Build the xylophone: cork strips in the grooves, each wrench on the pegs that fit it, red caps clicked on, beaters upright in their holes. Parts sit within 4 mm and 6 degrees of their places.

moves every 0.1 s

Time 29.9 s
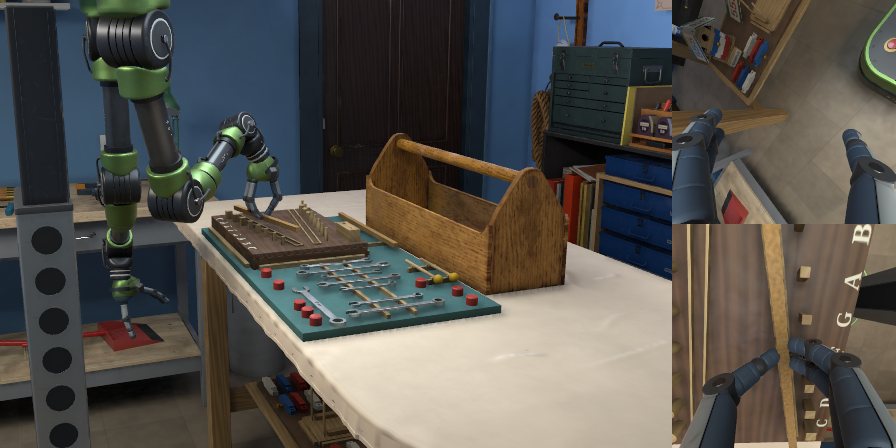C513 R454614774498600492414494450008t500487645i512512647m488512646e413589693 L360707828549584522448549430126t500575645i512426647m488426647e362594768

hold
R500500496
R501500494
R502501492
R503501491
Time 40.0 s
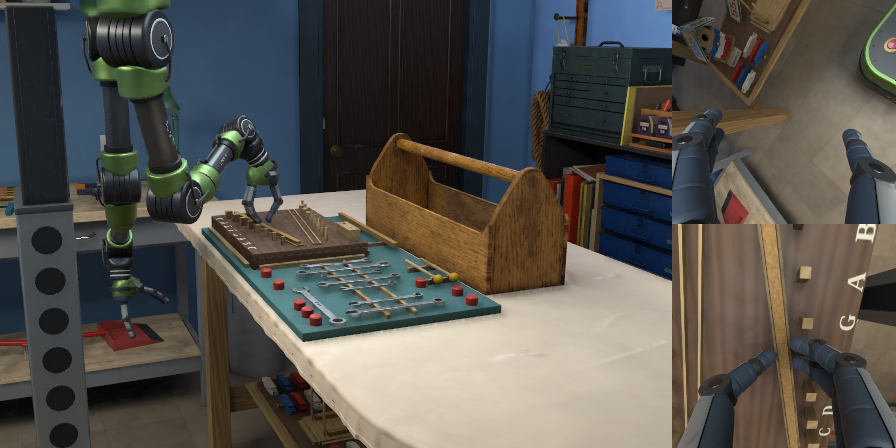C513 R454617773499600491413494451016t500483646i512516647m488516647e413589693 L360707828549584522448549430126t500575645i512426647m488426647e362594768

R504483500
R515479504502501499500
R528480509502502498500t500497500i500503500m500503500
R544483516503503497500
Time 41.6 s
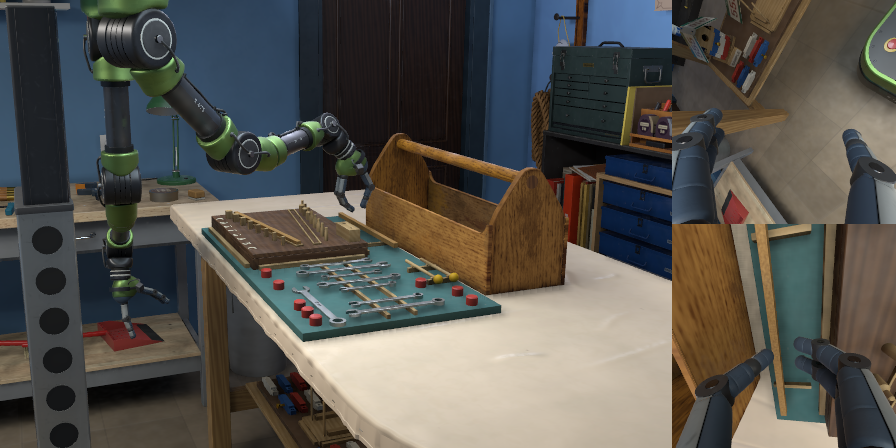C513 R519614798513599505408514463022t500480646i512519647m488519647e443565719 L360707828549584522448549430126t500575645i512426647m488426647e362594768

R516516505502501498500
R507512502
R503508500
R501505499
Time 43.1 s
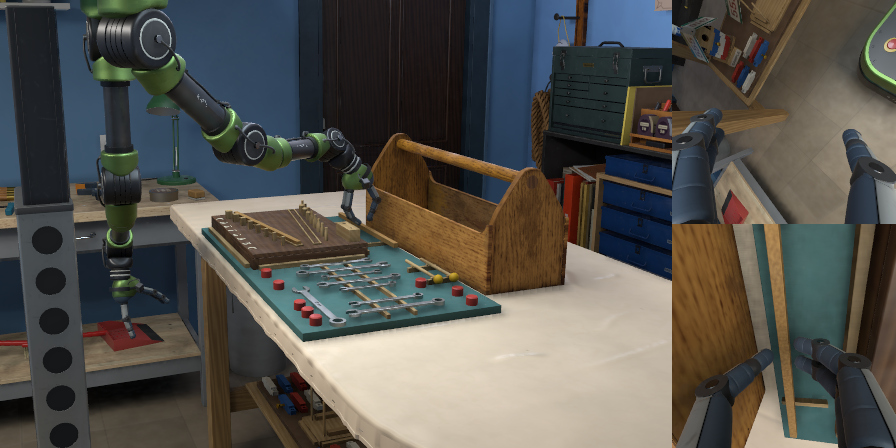C513 R522623800514599506408515464022t500480646i512519647m488519647e446560722 L360707828549584522448549430126t500575645i512426647m488426647e362594768

R500513499
R499509498
R499506498
hold
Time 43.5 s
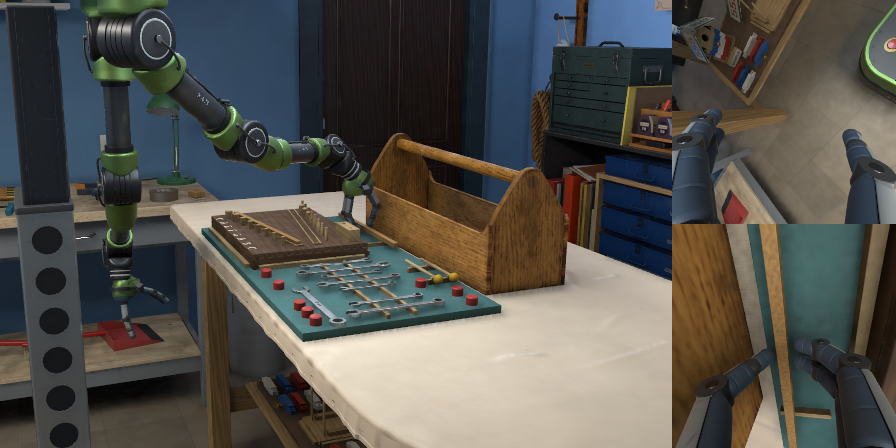C513 R523628800514599506408515464022t500480646i512519647m488519647e447559722 L360707828549584522448549430126t500575645i512426647m488426647e362594768

hold
hold
Rt500505500i500495500m500495500
Rt500506500
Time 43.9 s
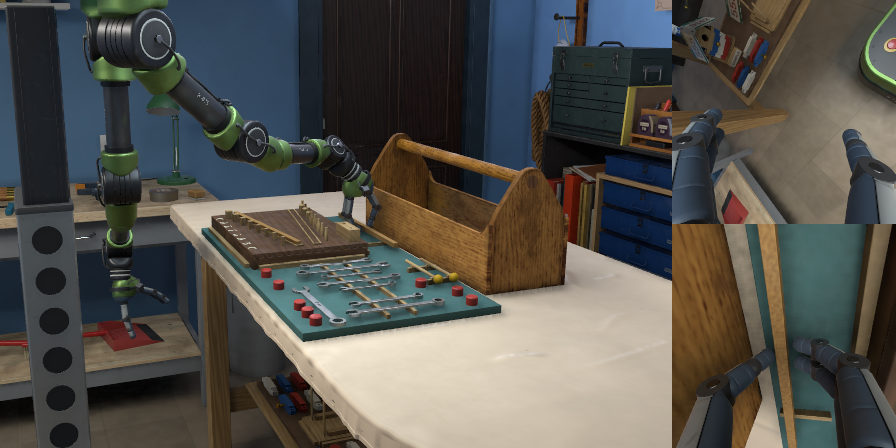C513 R523629800514599506408515464018t500482646i512517647m488517647e447559722 L360707828549584522448549430126t500575645i512426647m488426647e362594768

Rt500506500i500494500m500494500
Rt500506500i500494500m500494500
Rt500503500i500494500m500494500
Rt500504499i500497499m500497499
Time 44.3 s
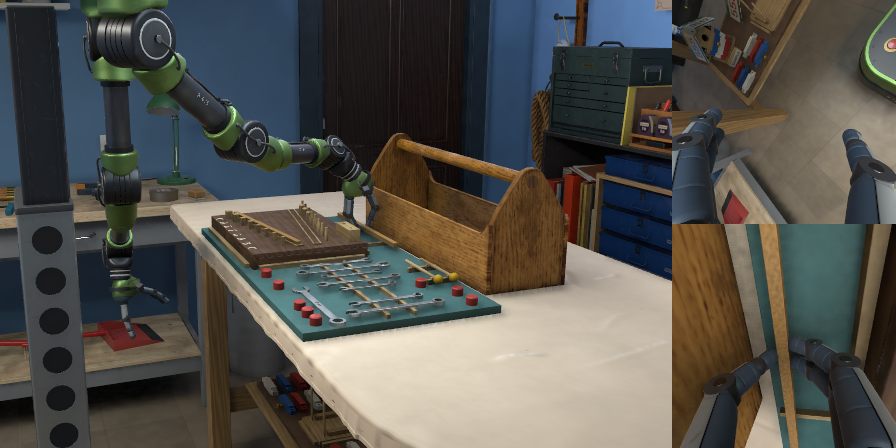C513 R523629800514599506408515464010t500486647i512513648m488513648e447559722 L360707828549584522448549430126t500575645i512426647m488426647e362594768

Rt500509496i500494497m500494497
Rt500515493i500490495m500490495
R499498499t500516492i500488495m500488495
R498489498i500487495m500487495
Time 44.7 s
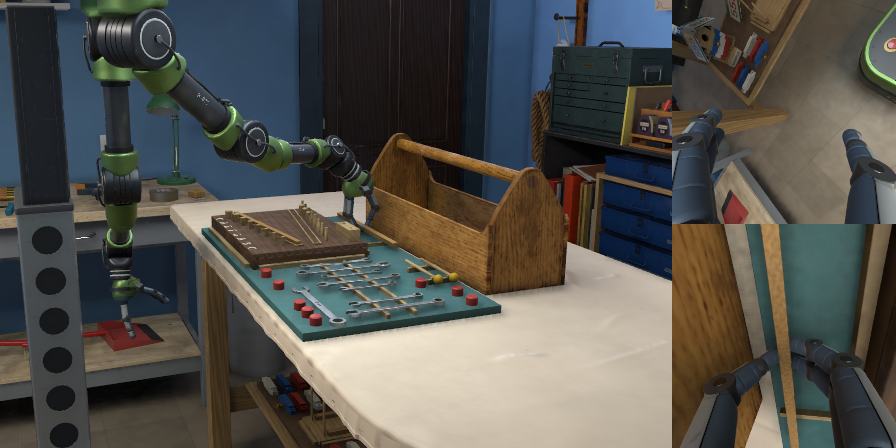C513 R523629800514599506408515464008t500488645i512513647m488513647e447559722 L360707828549584522448549430126t500575645i512426647m488426647e362594768

R494478496
R482467491499502501500t500514494
R469461485498503502500m500486494
R455460479498505504500
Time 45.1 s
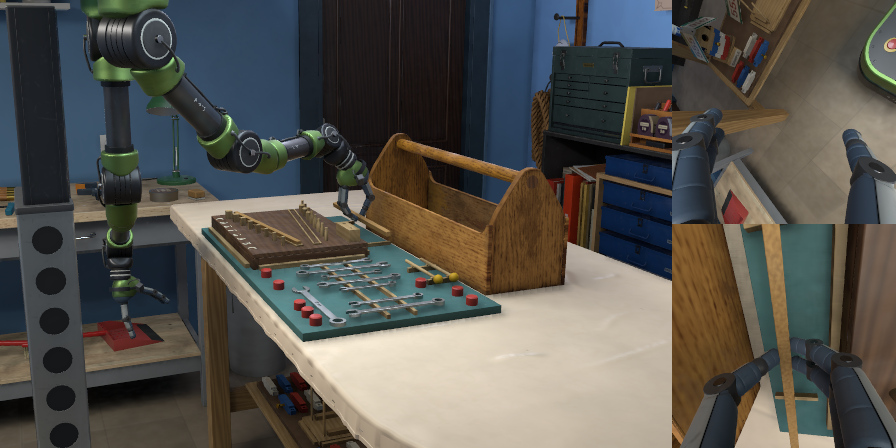C513 R517619797513599505407514466008t500488645i512513647m488513647e443564719 L360707828549584522448549430126t500575645i512426647m488426647e362594768

R446463475497506505500
R440468471497506506500
R437474470496507506500
R436483470496507507500
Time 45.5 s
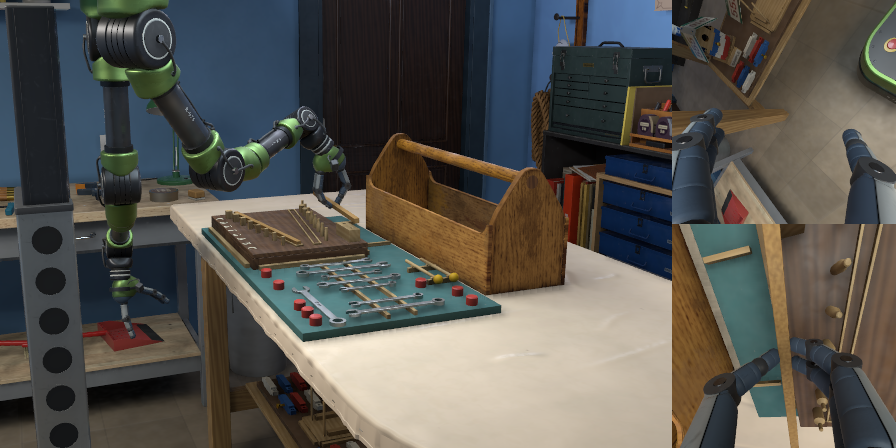C513 R501610790509600502405509471007t500488645i512513647m488513647e434574713 L360707828549584522448549430126t500575645i512426647m488426647e362594768

R438492471497507507500
R449505476497506506500
R461515481
R476520488
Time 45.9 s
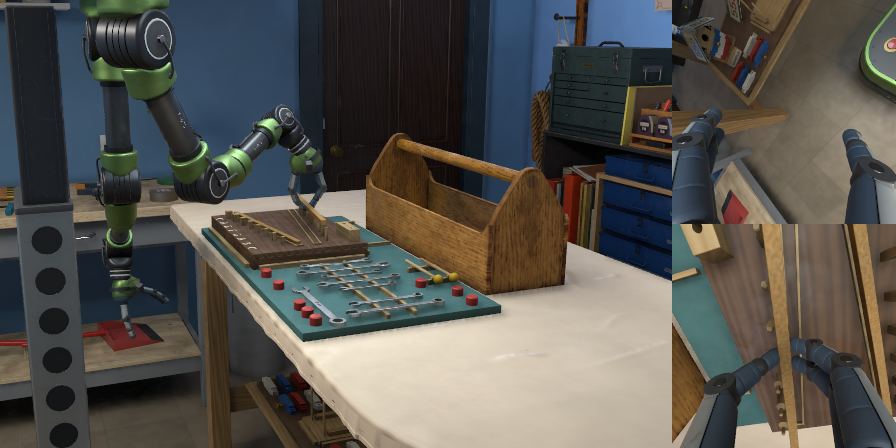C513 R483611782503600498403502477007t500488645i512513647m488513647e426580707 L360707828549584522448549430126t500575645i512426647m488426647e362594768

R487519493499501502500
R495514497
R498510499
R499505499t500513495i500486494
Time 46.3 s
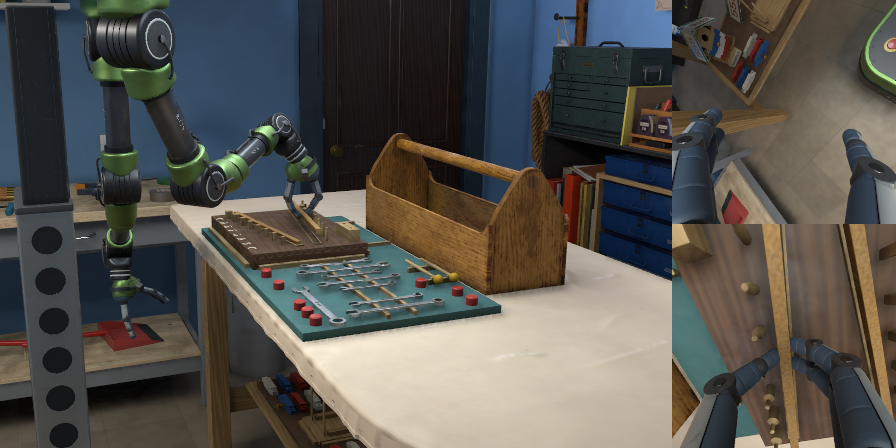C513 R481615781501600498402501478008t500488645i512513647m488513647e424582705 L360707828549584522448549430126t500575645i512426647m488426647e362594768

hold
hold
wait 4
R500501498
R500502496500501500500
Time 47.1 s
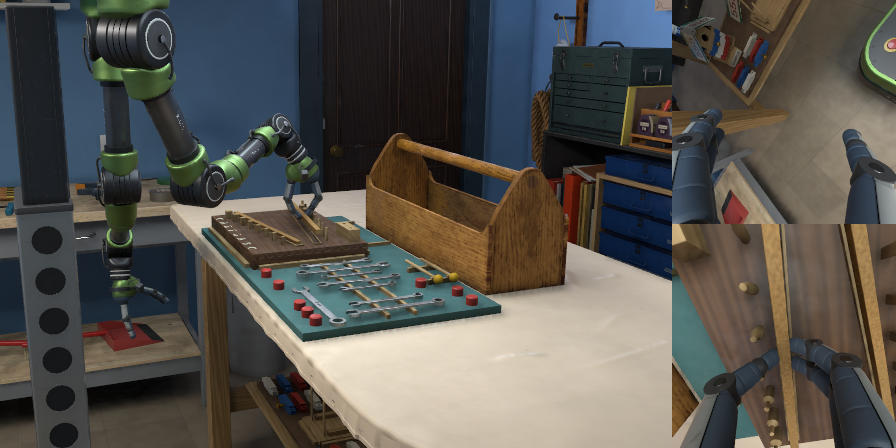C513 R481616781501600498402501478008t500488645i512513647m488513647e424582705 L360707828549584522448549430126t500575645i512426647m488426647e362594768

R500503495
R499503495
hold
hold
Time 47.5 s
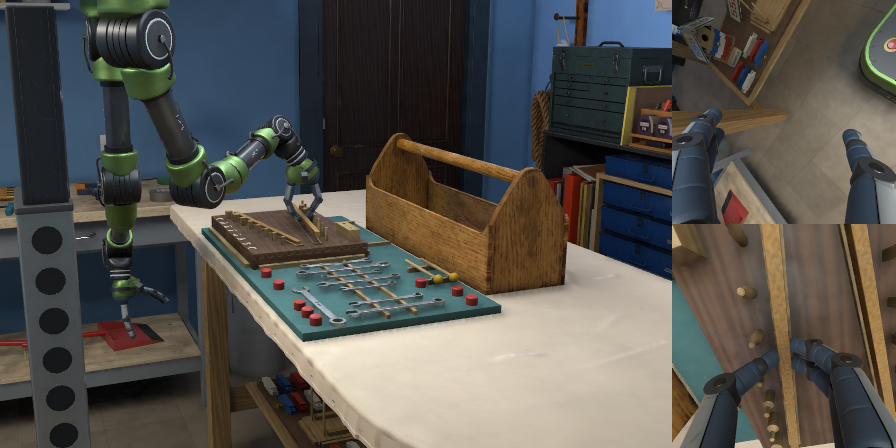C513 R481617780501600497402500479008t500488645i512513647m488513647e424582704 L360707828549584522448549430126t500575645i512426647m488426647e362594768

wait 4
R500500499
R500501499
hold
R499502498
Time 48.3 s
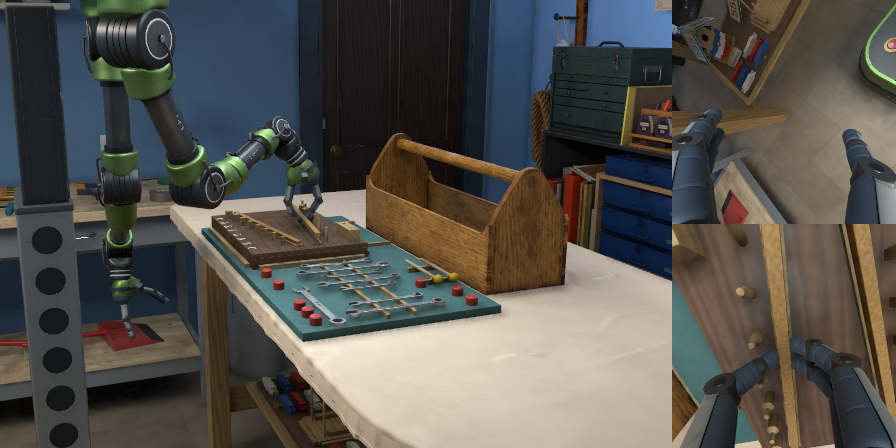C513 R481617780501600497402500479008t500488645i512513647m488513647e424582704 L360707828549584522448549430126t500575645i512426647m488426647e362594768

hold
R499502498
hold
R500501499
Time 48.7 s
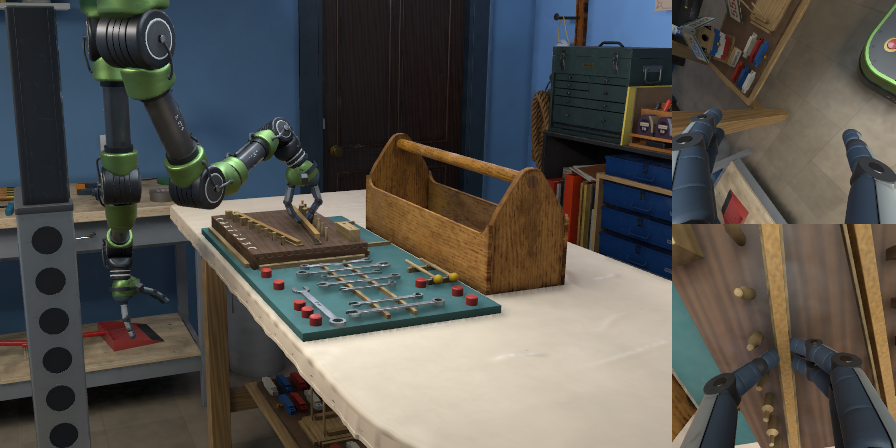C513 R481618780501600497402500479008t500488645i512513647m488513647e424583703 L360707828549584522448549430126t500575645i512426647m488426647e362594768

R500502499
R500502500
R499503500
R499502501
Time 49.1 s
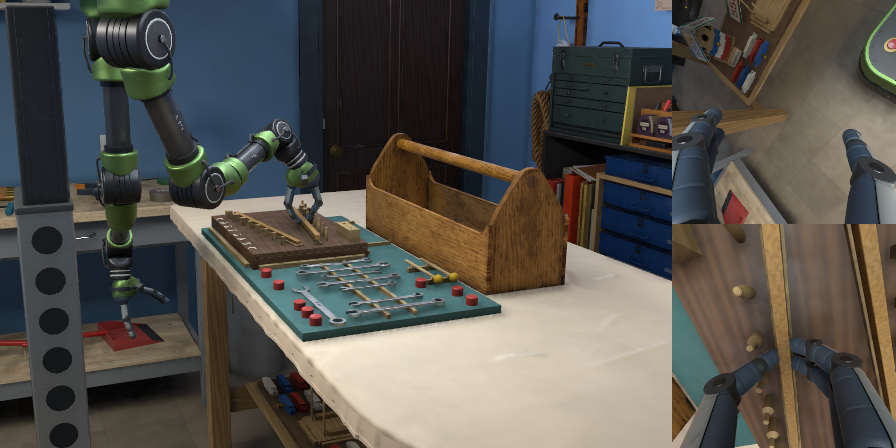C513 R481619780501600497402500479008t500488645i512513647m488513647e424583703 L360707828549584522448549430126t500575645i512426647m488426647e362594768

R499501501
R499500502
R498499502
R498499503
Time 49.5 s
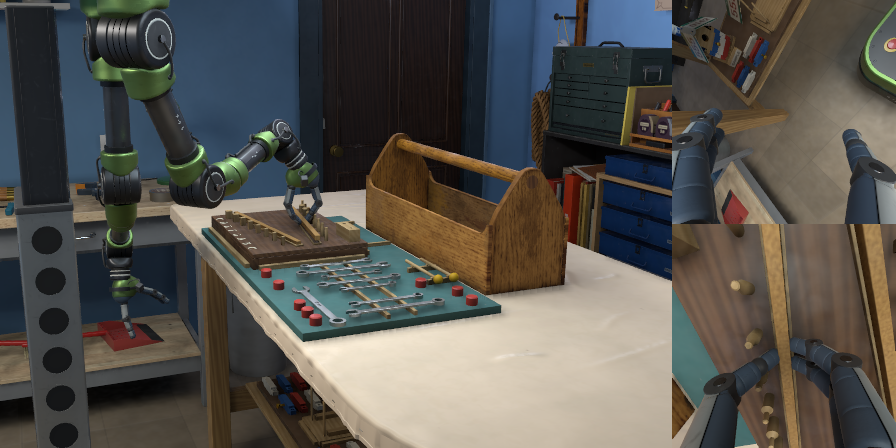C513 R481620781501600498402500479008t500488645i512513647m488513647e424582704 L360707828549584522448549430126t500575645i512426647m488426647e362594768

R498499502
R499499502
R499499502
R499499502t500512495
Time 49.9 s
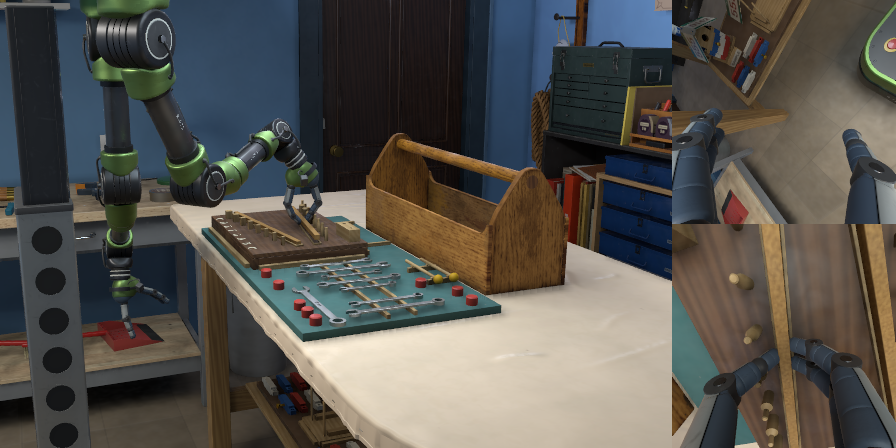C513 R481619782501600497402500479008t500488645i512513647m488513647e424582705 L360707828549584522448549430126t500575645i512426647m488426647e362594768

R498499502
hold
hold
hold
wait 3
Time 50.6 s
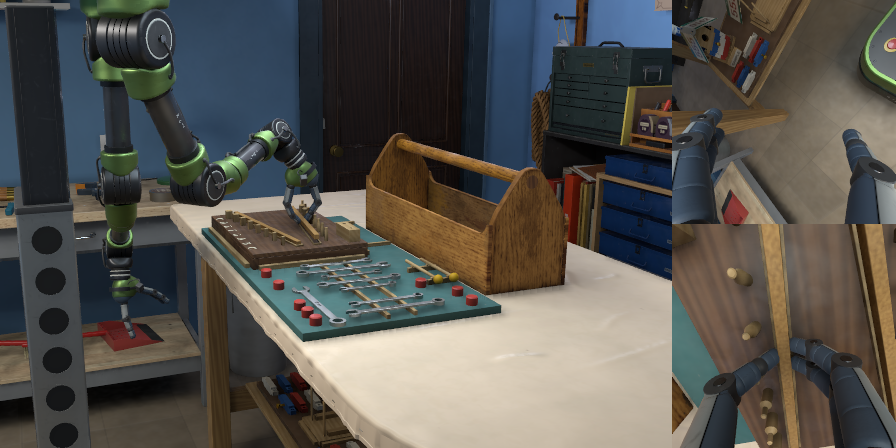C513 R480619783501600497402500479008t500488645i512513647m488513647e424582705 L360707828549584522448549430126t500575645i512426647m488426647e362594768

Rt500506498i500493497m500493497
Rt500501500i500499500m500499500
Rt500499500i500502500m500502500
Rt500498500i500503500m500503500
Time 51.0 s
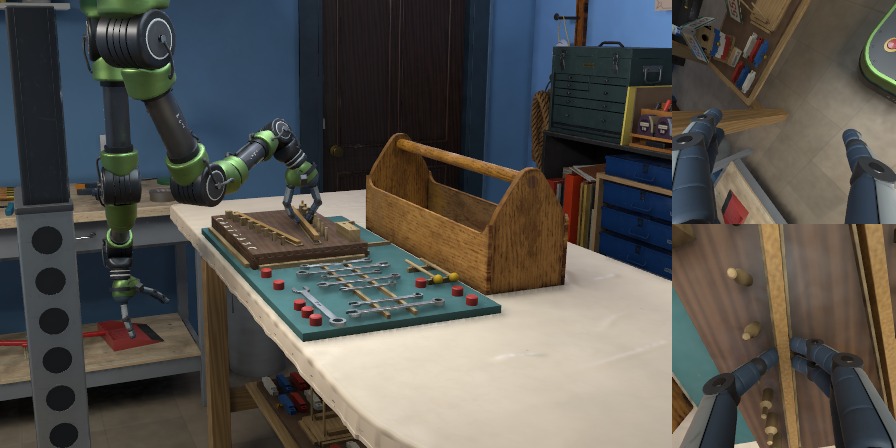C513 R480619783501600498402500479011t500486646i512515647m488515647e424582705 L360707828549584522448549430126t500575645i512426647m488426647e362594768

Rt500497499
Ri500502500m500502500
Rm500501500
hold
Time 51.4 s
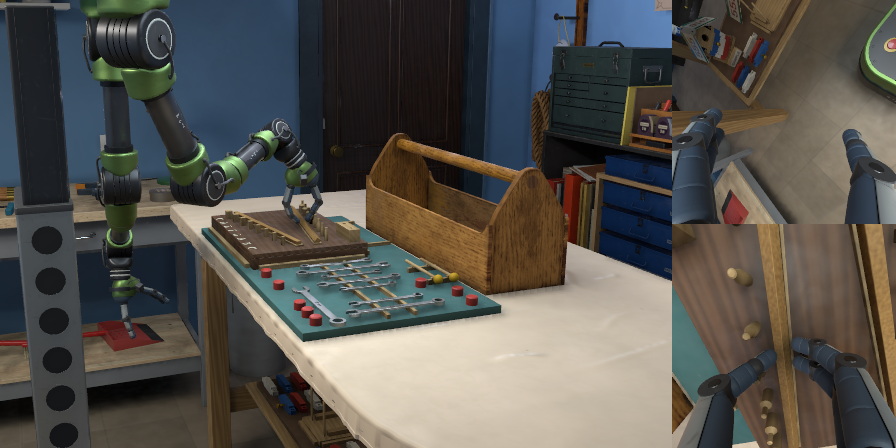C513 R480619783501600498402500479016t500484645i512517647m488517647e424582705 L360707828549584522448549430126t500575645i512426647m488426647e362594768

hold
Rt500499501
hold
Ri500499500
Ri500499499
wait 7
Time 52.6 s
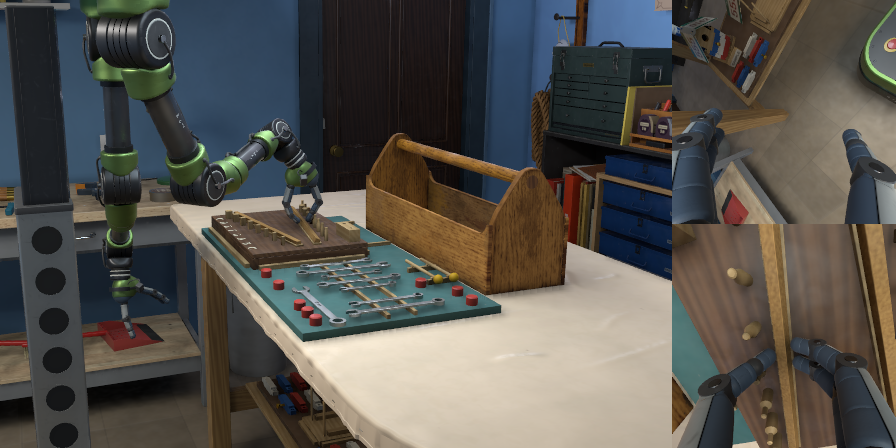C513 R480619783501600497402500479016t500483646i512516646m488516647e424582705 L360707828549584522448549430126t500575645i512426647m488426647e362594768

R500493498500500501500
R499487497500500502500
R499485495500500506500
R498488494500500509500t500496500i500504501m500504500
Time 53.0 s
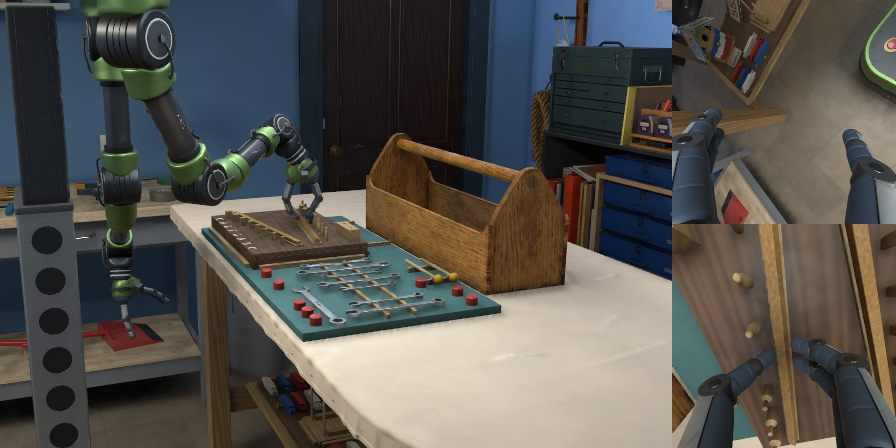C513 R480616782498600497402497479017t500482646i512516646m488517647e424581706 L360707828549584522448549430126t500575645i512426647m488426647e362594768

R498492493500500510500t500488500i500512501m500511500
R498495494500500509500i500512500
R498498495500500507500
hold
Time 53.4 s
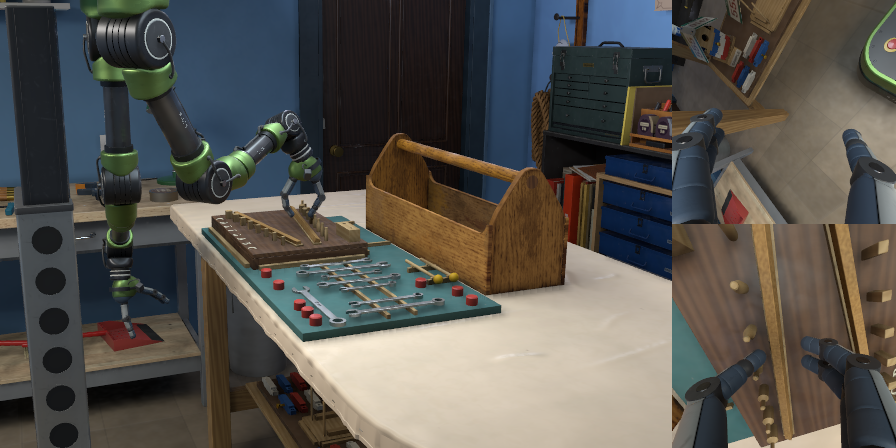C513 R480615781489599497403489479038t500472646i512527647m488526647e427580707 L360707828549584522448549430126t500575645i512426647m488426647e362594768

R499500497
R499500498500500501500
hold
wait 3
R499502499
